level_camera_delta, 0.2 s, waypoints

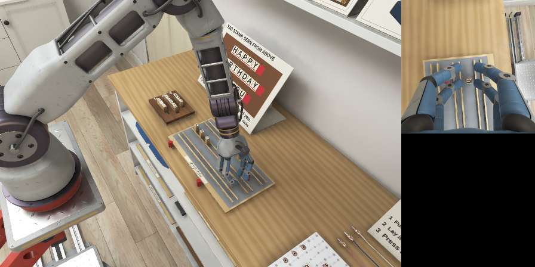R 126 758 549, 21 90 -38, -88 0 -48, 21, tips 18 -19 147, 18 18 147, -18 18 147, -18 -18 147. Base. Camera 834, 1 72 70, 100 -1 0

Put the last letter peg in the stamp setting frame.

R500501501500500500499t500500500i500500501m500501500r500500500
